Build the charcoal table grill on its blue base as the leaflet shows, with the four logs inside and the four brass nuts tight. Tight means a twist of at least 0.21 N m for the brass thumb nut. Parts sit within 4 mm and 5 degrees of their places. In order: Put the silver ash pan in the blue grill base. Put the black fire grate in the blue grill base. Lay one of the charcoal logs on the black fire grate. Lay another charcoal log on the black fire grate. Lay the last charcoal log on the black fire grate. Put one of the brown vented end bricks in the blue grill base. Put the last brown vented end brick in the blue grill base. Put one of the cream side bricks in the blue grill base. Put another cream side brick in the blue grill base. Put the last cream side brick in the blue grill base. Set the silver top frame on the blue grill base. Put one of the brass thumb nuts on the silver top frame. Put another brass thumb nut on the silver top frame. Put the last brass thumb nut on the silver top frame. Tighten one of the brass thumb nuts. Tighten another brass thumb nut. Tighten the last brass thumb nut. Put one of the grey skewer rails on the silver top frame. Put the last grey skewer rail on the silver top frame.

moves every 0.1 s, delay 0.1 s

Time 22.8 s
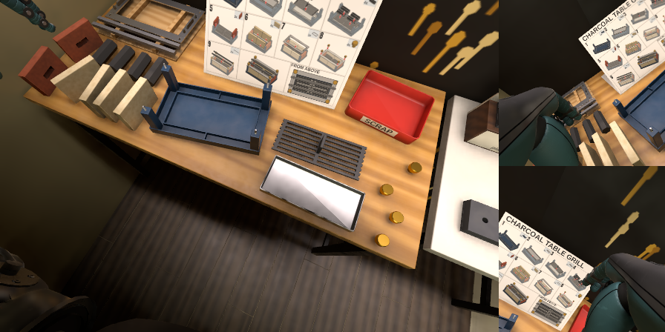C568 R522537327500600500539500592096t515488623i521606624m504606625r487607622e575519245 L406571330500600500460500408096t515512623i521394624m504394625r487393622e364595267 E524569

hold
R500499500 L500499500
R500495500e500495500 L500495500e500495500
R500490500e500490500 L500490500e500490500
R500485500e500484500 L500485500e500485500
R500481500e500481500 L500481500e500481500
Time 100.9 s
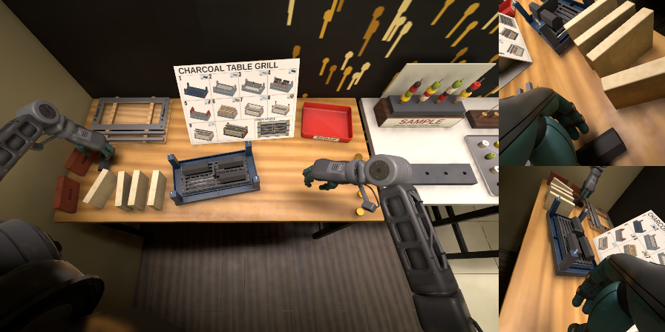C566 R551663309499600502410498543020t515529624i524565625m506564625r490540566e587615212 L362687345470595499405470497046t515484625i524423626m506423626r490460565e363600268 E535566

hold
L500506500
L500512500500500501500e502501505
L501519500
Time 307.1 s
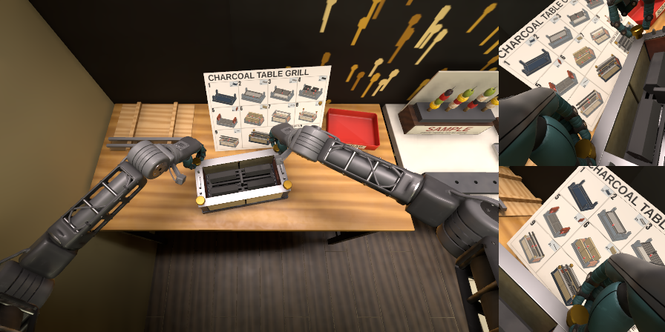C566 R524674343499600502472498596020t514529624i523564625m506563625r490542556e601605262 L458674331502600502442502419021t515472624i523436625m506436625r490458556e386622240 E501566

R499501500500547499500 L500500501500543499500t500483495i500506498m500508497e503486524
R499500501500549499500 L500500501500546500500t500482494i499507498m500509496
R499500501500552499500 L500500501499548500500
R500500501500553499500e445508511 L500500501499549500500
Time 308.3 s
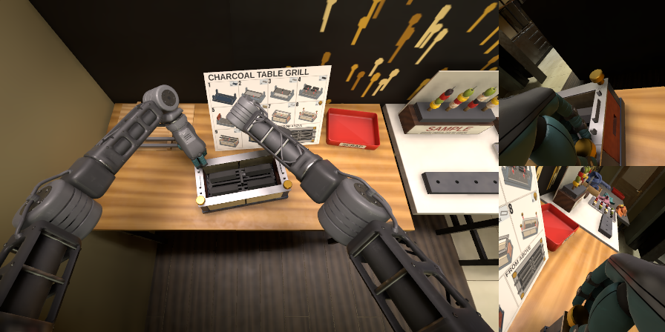C566 R524675343503600500600497491020t513529624i523564625m506563625r490544555e548608273 L458675331502600498436503576020t517471624i523435625m506436625r490457556e414607273 E501566

R500500501
L501500500
Rt504513497i499493498m500494498 Lt498488496i499505498m500507497
R500500501500499500500t501504499i500498499m500498499 L501500500500499500500t500496499i500501499m500502499
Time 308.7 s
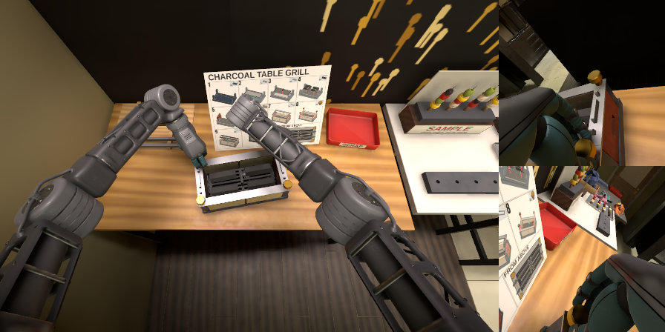C566 R524675343503600499600497491020t514529624i523564625m506563625r490544555e548608273 L458675331502600498436503577020t516471624i524436625m506436625r490457556e414607273 E501566

R500500501500494500500t500499500i500501500m500501500e510500502 L501500500500494500500t500501500i500499500m500499500
R500500501499480500500t500497500i500503500m500503500 L501500500500481501500t500503500i500496500m500497500
R501500501499466500500t501495500i500505500m500506500 L501500500500468501500t500505500i500495500m500495500r500500501
R500501498499456500500t502495500m500505499r500498505e555508497 L500501499499459500500t499504500i500495500m500495500r500502505
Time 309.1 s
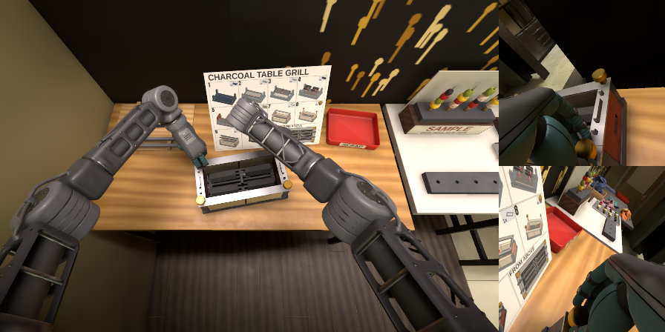C566 R524674344503600501599497510025t513526624i523566625m506567626r490544555e558610273 L458675331502600499423502564026t516474624i524433625m506433625r490457556e408610268 E501566

R500501498499451500500t501498500r500499505 L500501499500455499500i500497500r500501505
R501501498499449500500t501500500m501501500r500499505 L500500499500453499500i500499500r500501505
R500501498499448500500r500499505 L499500499500453500500m501500500r500501505
R500500499499448501500r500499505 L500500499500453500500r500501505e468502468
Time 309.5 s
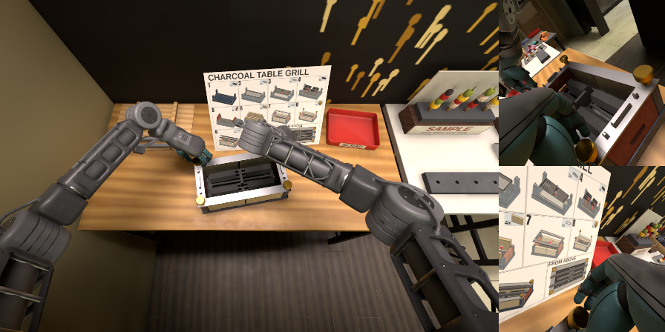C566 R524675343503600502569497572032t515523624i524570625m506571625r490542561e581610271 L458675330502600500400502504033t515477624i524429625m506429625r490459562e392614254 E501566

R500499500499449501500r500499504 L501501499501453500500e476505468
R501499500499449501500r500499502 L501501498501453499500t500499500e490519465
R501500500500449500500 L502501498500453499500e505532464
R502500501500452501500 L501501499500455500500e513531470
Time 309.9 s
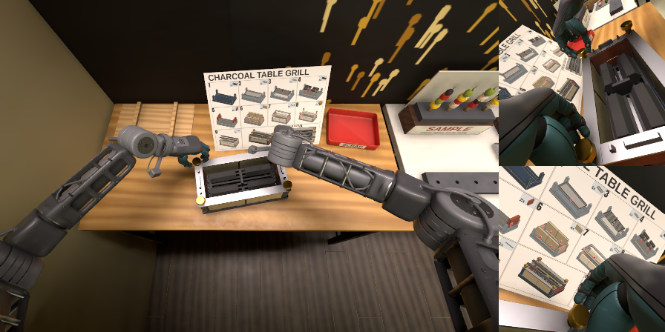C566 R524675343501600502501498600032t515523624i524570625m507571625r490540566e599604267 L458675330503600501420503440033t515477624i524429625m507429625r490460566e388621241 E501566

R501500501499455501500 L500500501501458500500
R501499502499461501500 L499500501501463500500
R500499502500467501500 L500501500500469501500
R500498503500471501500 L500501500500473501500
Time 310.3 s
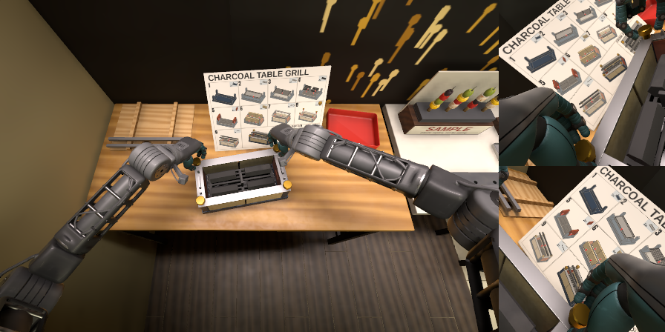C566 R524674342500600501444499583032t515524624i524570625m507571625r490540566e603595266 L458674331503600502464503407032t516476624i524429625m507429625r490460566e393629235 E501566

R501499503500473501500 L500500501500474501500
R500499502500473501500 L499501500500474501500
R500500501500472500500 L500500500500475501500
R499499501500472500500e487516501 L501501499500475501500
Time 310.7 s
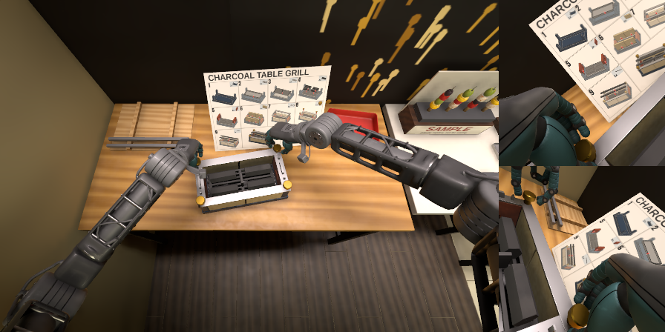C566 R525674343498600501419498559032t515524624i524570625m507571625r490540566e602593267 L458673331502600503497503400032t516476624i524429625m507429625r490460566e399634234 E501566

R499499501500469500500e480522501 L501501500500472501500
R501501500500463500500 L500501500499466500500
R500501500500458500500 L500500501499462500500
R500499501500459500500 L501499501500462501500e538505515
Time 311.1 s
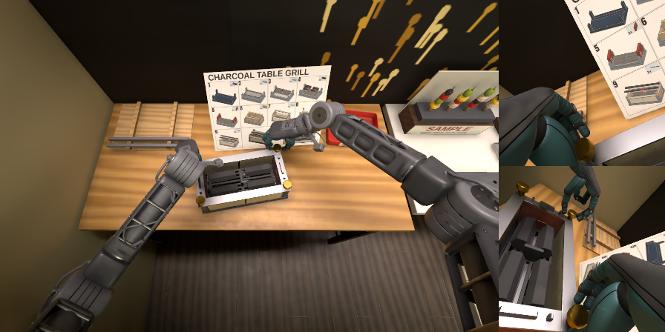C566 R524675343497600500400497507032t515524624i524570625m507571625r490540566e590602272 L458675330501600503546502411032t516476624i524429625m507429625r490460566e418641234 E501566

R499499501500465500500 L501500500500468501500e528500516
R500499500500479500500 L500500500500481501500
R500500500
hold
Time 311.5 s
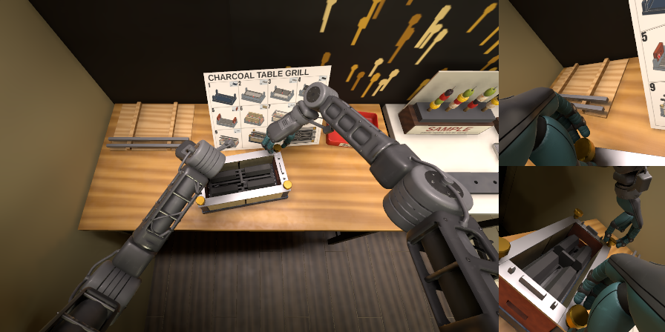C566 R524675343496600499406496467032t515524624i524570625m507571625r490540566e577601277 L458674331499600503575502434032t516476624i524429625m507429625r490460566e426641238 E501566

hold
Rt500504500i500495500m500495500 Lt499495500i500504500m500505500
R500500500 L499500500
R500500500500501499500t500504500i500495500m500495500 L499500501500501500500t500495500i500504500m500506500
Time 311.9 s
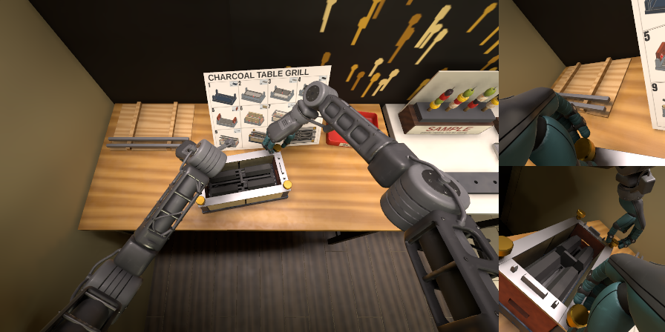C566 R524675344497600499406497467025t515526624i524566625m507567625r490540566e577601277 L458674331499600502575502434026t515473625i524432625m507433626r490460566e426641238 E501566

R500500500500504499500t500503500i500495500m500495500 L499499500500503500500t500498500i500504500m500501500
R500500500500516500500t500498500i501500500m500495500 L500500500500514500500t500500499i500504500
R501501500500529500500t500504499i500498499m500499499 L500500500500526500500i500504500
R501501499500538500500t501512497i499495498m499497498r500500498e548503481 L500500499500534500500t500494499i499500500m500504499
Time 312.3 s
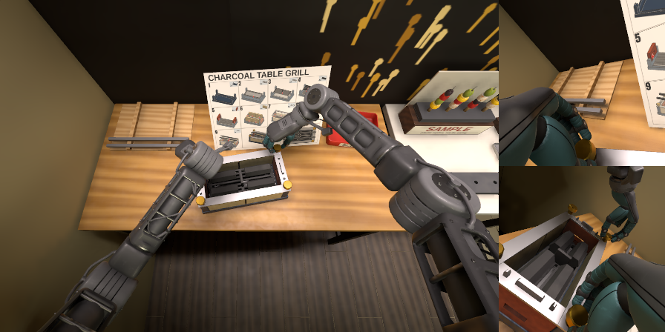C566 R524675344498600499401498488023t515526624i524565625m507565626r490540566e586602274 L458674331499600503561503421024t515474624i524436625m507434626r490460566e420641236 E501566

R501500500501542500500t502518495i498491497m499492496r500500497 L500500499500537500500t501486497i499503499m499507498r500500498
R501500500501540501500m499491496r500500497 L500500500500536500500t501480495i499507498m499509497r500500497e461488493
R500500500501535501500i498490498r500500497 L500500500500531499500t501481494i499509497m500509496r500500497
R500500500500531500500m500491497r500500497 L499500501500528499500t500482494m500509496r500500497
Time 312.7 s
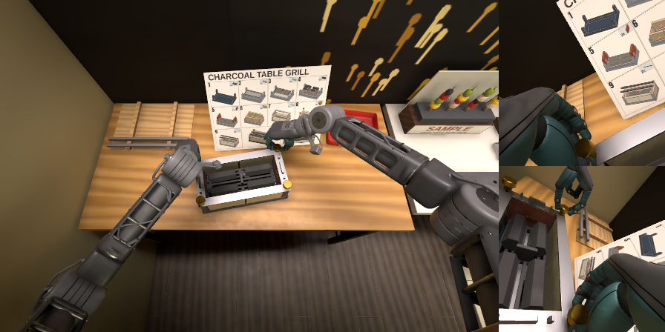C566 R524675343498600501410498543020t515529624i524564625m506564625r490540562e601600268 L458674330500600503516503401020t516471624i524436625m506435625r490460563e405637233 E501566

R500500500500530500500t502516495r500500497 L500500501500527499500r500500497
R500500500500530501500m500492497r500500497 L500500501500527500500r500500497
R500500499500530501500 L500500500500526500500r500500497
R500500500500530500500r500501498 L500500500500526499500
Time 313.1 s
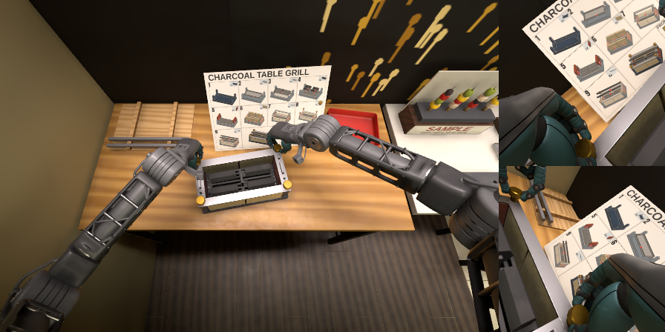C566 R524675343498600501436498577020t514529624i524564626m506564625r490540559e604599266 L458675330501600503477503403020t516471624i524436625m506436625r490460559e396631234 E501566

R500500500500534500500 L500500500500530499500t499481495r500499498
R500500500500540500500 L500500501500536500500t498487497i499505499m500506498r500499498
R500500500501545500500r500501499 L500500501500540500500
R499500500501548499500 L499500501500542499500t499484495i499506498m500507497r500499499
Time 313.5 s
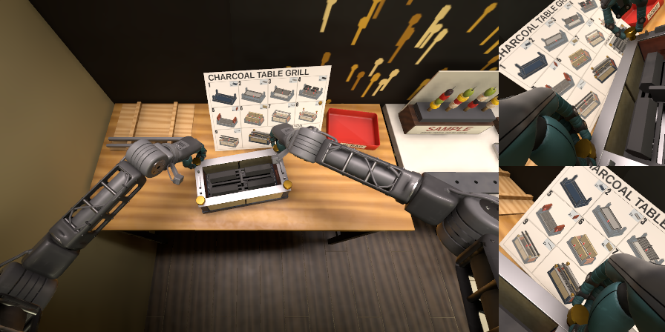C566 R524675343499600502477498597020t514529624i524564626m506564625r490541557e602604264 L458675330501600502439502421021t516472624i523436625m506436625r490459557e390625237 E501566

R499500501500550499500e463518508 L499501501500544499500t499481494i499507498m500508497
R500500501500552500500r500501499 L500501501500545500500r500498499
R500500501500552500500 L500500501500546500500i499508498m500509497
R500500501499553499500e445508511 L501500501499547500500
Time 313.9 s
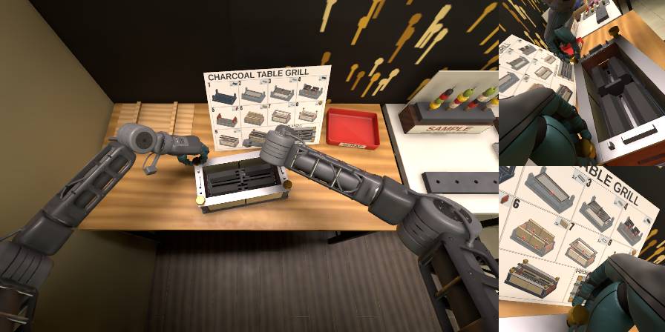C566 R524675343500600502556498583020t514528624i524563626m506563625r490543556e583614267 L458675330502600501402503481020t516471624i524436625m506435625r490457556e391618249 E501566

R500500501499553499500 L501500501499547500500
R500499501500553499500 L501500501500547500500
R500499500500551499500 L501500501500546500500
R499500500499545499500e446478510 L501500501499541500500
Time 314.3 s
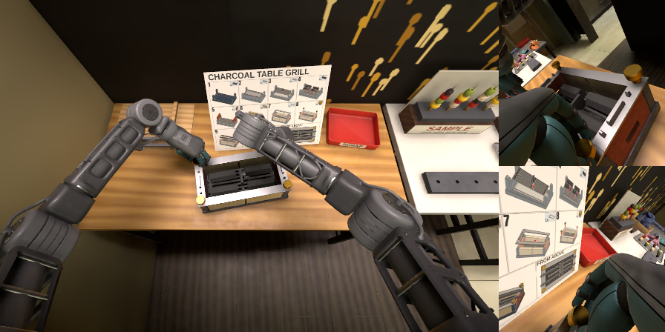C566 R524675344502600501597498523020t512528624i524562625m506564625r490543556e559614271 L458675330503600500411503546020t516471624i524436625m506435625r490456556e405614264 E501566

R499500500499535500500t506518495i499493497 L501500501499532501500
R499499500499519500500e475482506 L502500500500517501500
R499499499499507500500 L502500500500506501500
hold
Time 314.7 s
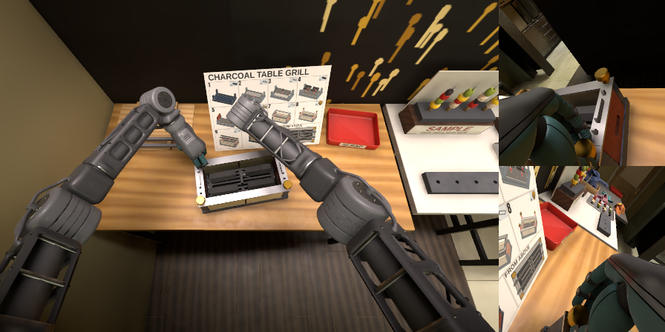C566 R524675344503600499599497490020t513529624i524563625m506564625r490543556e548607274 L458675331503600499428503570020t516471624i524436625m506435625r490456556e412610270 E501566

R500499500500500500500
hold
hold
Rt505516495i498491497m500492497
Lt498482494
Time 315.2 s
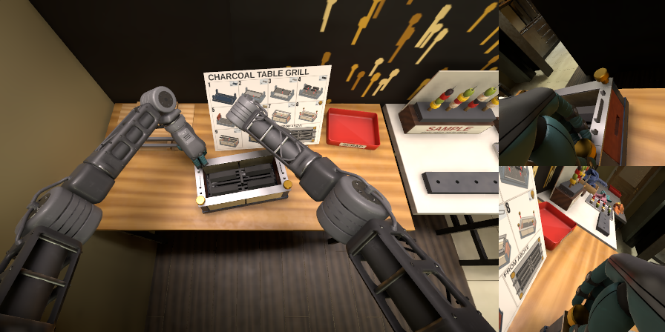C566 R524675343503600499599497490020t513529624i524564625m506564625r490543556e548607274 L458675331502600498428503570020t516471624i524436625m506435625r490456556e413610270 E501566

hold
R500499501
hold
hold
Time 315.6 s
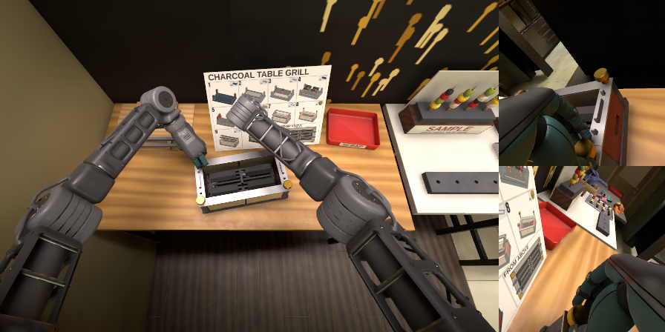C566 R524675343503600499599497490020t514529624i524564625m506564625r490543556e548607274 L458675331502600498428503570020t515471624i524436625m506435625r490456556e413610270 E501566

R500499501500499500500t503511497i499494498m500495498 L501500500500499500500t498489497i499505498m500506498
R500498501500495500500t501503500i500498500m500499500e509499502 L501500500500497500500t500497500i500501500m500501500
R500498501500482500500t500498500i500501500m500501500e528503502 L501500500500488501500t500501500i500498500m500499500
R501499501500467500500t500496500i500503500m500503500 L501500500500478501500t500503500i500496500m500496500
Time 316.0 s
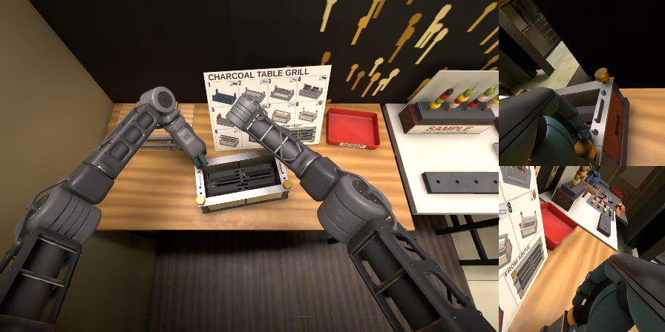C566 R524675344503600500600497496022t514528624i524565625m506565626r490543556e553607274 L458675331502600499426503567022t516472625i524435625m506435626r490456556e411611269 E501566

R501501499500457500500t500496500i500504500m500503500 L501501500499471500500t500504500i500495500m500495500
R500501498499452500500m500503500e557502496 L500501499499467500500m500496500
R501501499499450500500i500503500m500502500r500499503 L500500499500466500500r500501502
R501501499499449500500t501499500m500502500r500499505 L499500499501466500500r500502504e472507473
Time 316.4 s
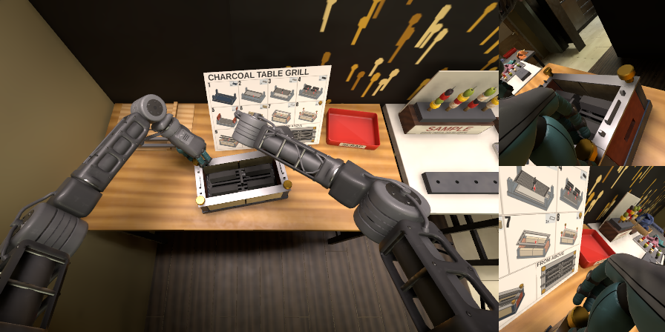C566 R524674344503600501587497548029t514524624i524568625m506569626r490543556e569609273 L458675331502600499407502536031t515476625i524431625m506430626r490456556e403615262 E501566

R501500499500449501500r500499505 L500500500501466499500r500503506
R500500500500449501500r500499505 L500500500500466499500r500502506
R501500500499449501500r500499505 L500500499500466499500r500501505
R500500501499450501500r500499504 L500500499500467500500r500500504
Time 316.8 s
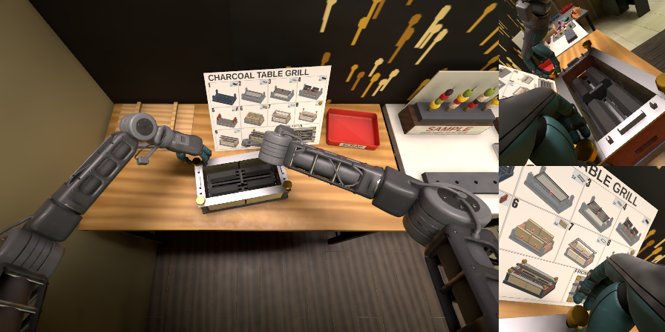C566 R524675343502600502522498597031t515524624i524570625m506570626r490541563e595604269 L458675330503600500402503480032t515476625i524430625m506429626r490460563e391618248 E501566

R501499501500452501500 L500500500500468500500
R501500501500453501500e520478499 L500500500500469500500
R501500501500460501500 L500500500500473499500
R501499503500468501500t500499501 L500500500500478499500
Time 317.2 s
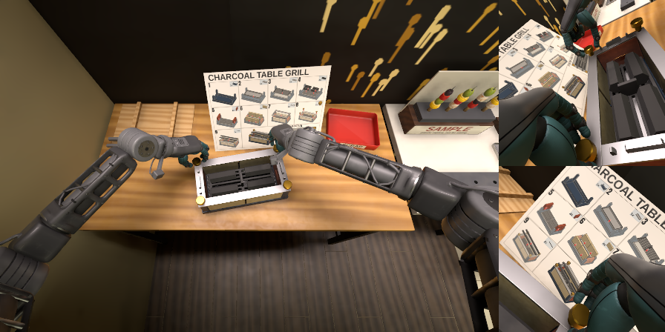C566 R524675343500600502455499589031t515524624i524570625m506570626r490540566e604596267 L458675330502600501421503439032t516476625i524430625m506429626r490460566e387620241 E501566

R501499502499473501500 L500500500500481500500
R501499502500474501500 L501500500500482500500
R500499502500474500500 L501500500500482500500
R500500501500473500500 L500501499500482500500
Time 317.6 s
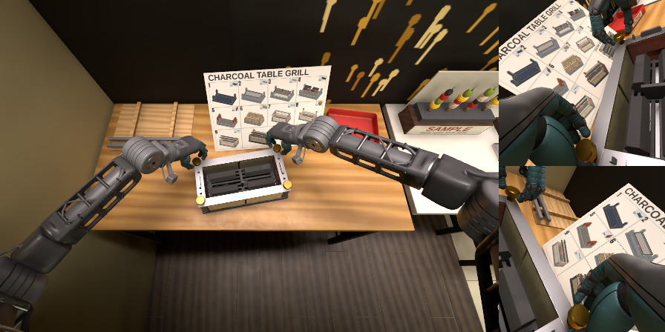C566 R525674343499600501424498565032t515523625i524570625m506570626r490540566e602591268 L458674331503600502440503420032t516476625i524430625m506429626r490460566e386622240 E501566

R499499500500477501500 L500500500500485501500
R500500499500487501500 L500500500500492501500
hold
R500500501
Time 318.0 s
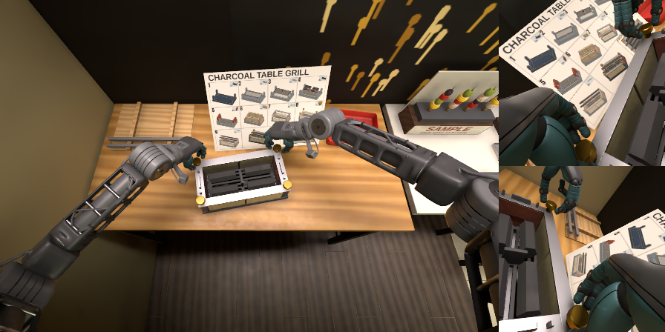C566 R524674343498600501410497544032t515523625i524570625m506571626r490540566e600594268 L458674331502600502454503411032t516476625i524430625m506429626r490460566e388624238 E501566

hold
Rt500506500i500495500m500494500 Lt499494500i499505500m500506500
hold
R500501500t500506500i500495500m500494500 Lt500494500i500506500m500506500
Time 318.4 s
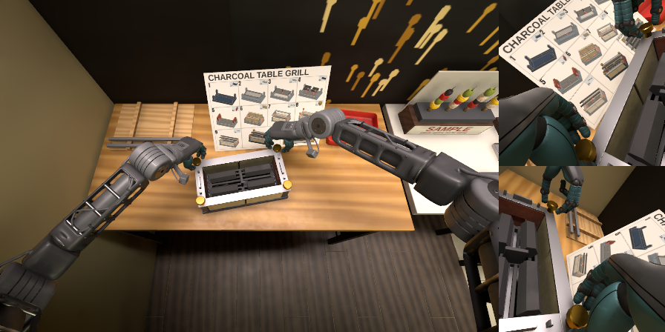C566 R524674343498600501410497544030t515524625i524569625m506569626r490540566e600594268 L458674331502600502454503411029t515475625i524431626m506431626r490460566e388624238 E501566

Rt500501500i500495500m500494500 Lt500500499i500505500m500506500
Rt500502499i499499500m500499499 Lt500496499i500502500m500503499
Rt501513496i499495498m500495497r500500499 Lt501482495i499507498m499508496r500500498
R500500499500502500500t503526491i498490496m500490495r500500497 L499501499500501500500t503469489i498512495m499513493r500500497
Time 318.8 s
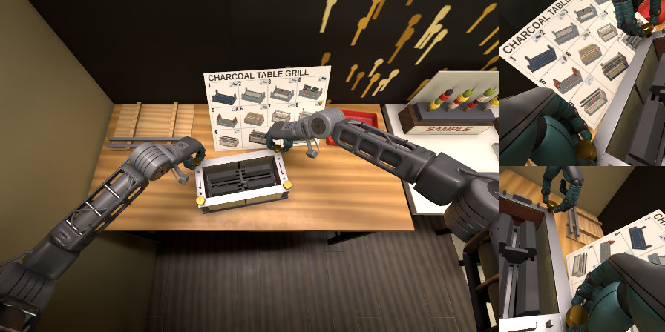C566 R524674343498600501410497544022t515527625i524565626m506564626r490540566e600594268 L458674331502600502454503411023t515473625i524436626m507436626r490460566e388624238 E501566

R500500500500504500500t504535485i498484494m499484493 L499500500500503500500t504465485i498516494m499516492r500500497
R499500500500507500500t504533486r500500497 L499500500500504500500r500500497
R499499500500511500500r500500497 L500500501500506500500i497516494m499517492r500500497
R499499500500513500500 L500500501500507500500t503467486r500500497
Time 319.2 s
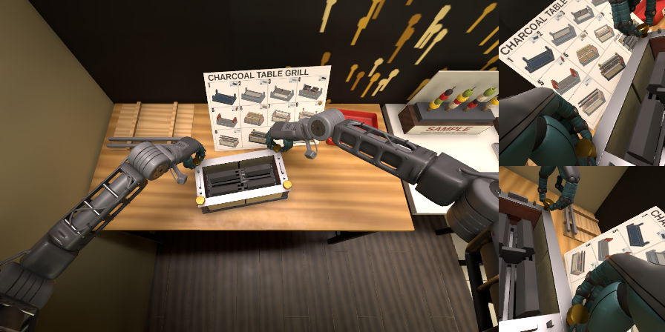C566 R524674343498600501413498549019t514530624i525564625m506563625r490540563e600594268 L458674331502600502451503413019t516470624i525437625m506436625r490460562e387623239 E501566

R499500500500514500500r500500497e503489503 L500500501500508500500r500500497
R499500500500514500500 L500500501500508500500
R499500500500514500500t507532487r500501497 L500500501500508499500t502467486m501516493r500499498
R499500500500514500500 L500500501500508499500
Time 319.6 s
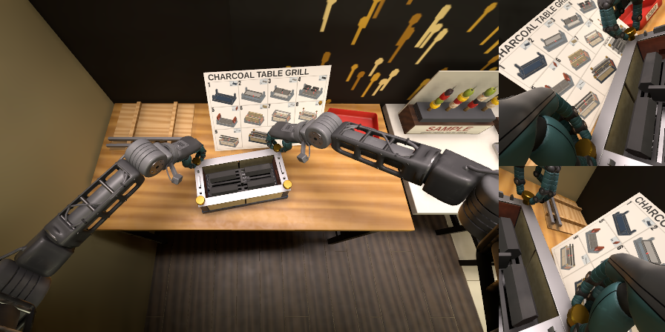C566 R524675343498600501425498566018t512530624i525563625m505563625r490540559e603590270 L458675330502600502442503419019t516471624i523437625m505437625r490459558e387622239 E501566

R500500501500515500500 L500500501501508500500
R500500501500515500500t508533486r500501499 L500500500501508500500t501467486r500499499
R499500500500514500500 L500500500500508500500
R499500500500514500500 L500500501500508500500
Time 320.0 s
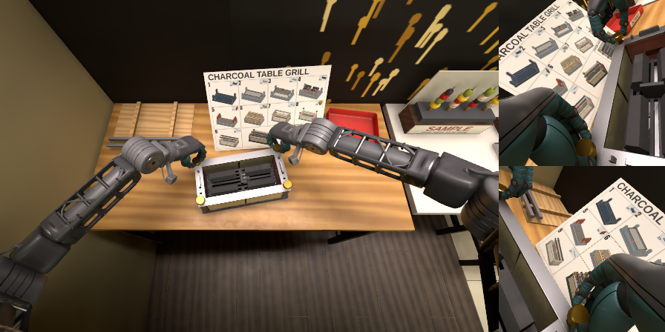C566 R524675343499600501440498580018t512530624i525563625m505563625r490542557e604592269 L458675330502600502433503426019t516471624i524437625m507436625r490458557e386620240 E501566

R499500501500515500500t509533486i496485495r499501499 L500500501500508500500r500499499
R500499501500515500500e497507499 L500500500500508500500
R500499501501515500500 L500500500500508500500
R500500501501515500500 L500500500500508500500
